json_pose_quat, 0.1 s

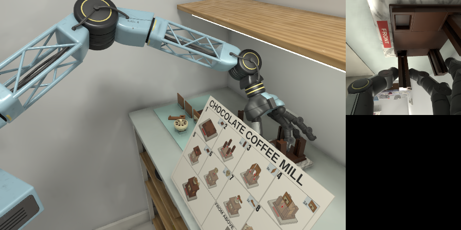R 694 -549 891, -30 -55 -78, 79 -60 12, 16, tips 0 -21 175, 30 95 176, 0 18 178, -30 95 176. Base. Camera -17 -640 1438, 71 47 -52, 51 -85 -8
{"arm": {"position": [0.694, -0.549, 0.891], "rotation": [0.196, 0.853, 0.402, -0.270], "gripper": 0.016, "thumb": [0.000, -0.021, 0.175], "index": [0.030, 0.095, 0.176], "middle": [0.000, 0.018, 0.178], "ring": [-0.030, 0.095, 0.176]}, "base": [0.000, 0.000, 0.000]}

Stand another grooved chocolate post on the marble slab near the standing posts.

{"arm": {"rotation": [0.199, 0.851, 0.401, -0.275], "gripper": 0.000, "thumb": [0.000, -0.011, 0.172], "middle": [0.000, 0.001, 0.171]}}
